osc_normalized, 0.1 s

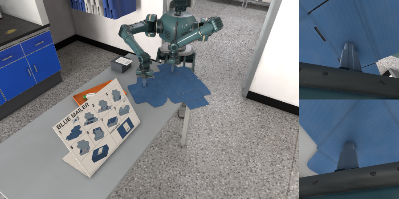R 557 -158 15, 0 0 -100, 0 100 0, 0. L 343 13 15, 0 0 -100, -99 13 0, 0. Base. Camera 1785 124 964, -74 -15 -66, -20 98 0

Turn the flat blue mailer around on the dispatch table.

[0.000, 0.000, 0.000, 0.000, 0.000, 0.000, 0.99, -0.002, 0.000, 0.006, 0.000, 0.000, 0.000, 1.00, 0.000, 0.000, 0.000]
